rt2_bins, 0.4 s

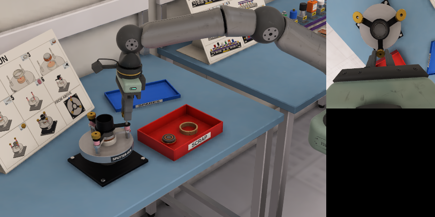R 641 -365 1019, 9 -5 -99, -46 -89 0, 24. Base. Camera 1445 669 1810, -58 -63 -51, -73 68 -2

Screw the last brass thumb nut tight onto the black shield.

0 128 128 120 128 128 128 255 128 128 128
